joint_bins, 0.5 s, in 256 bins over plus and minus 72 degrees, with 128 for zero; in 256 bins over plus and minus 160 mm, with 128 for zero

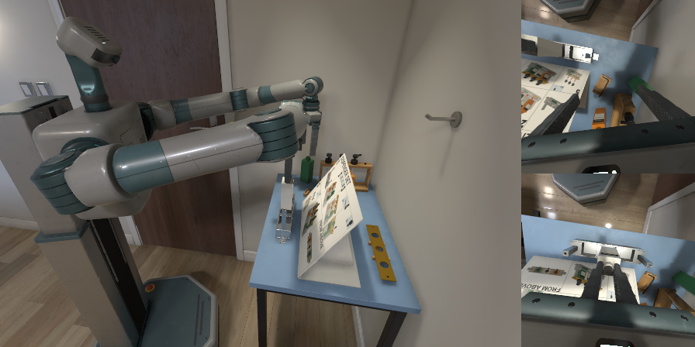R joints 102 6 -100 81 -77 83 -87, 622 66 962, 0 1 -100, 33 94 1, 23. L joints 92 28 -77 65 85 -104 37, 753 241 1009, 0 0 -100, 0 100 0, 128. Torso joints 659. Base. Camera 406 -729 1431, 12 87 -48, 99 -14 -1

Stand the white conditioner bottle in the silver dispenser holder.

123 128 125 129 124 124 129 0 128 128 128 128 128 128 128 255 128 128 128 128
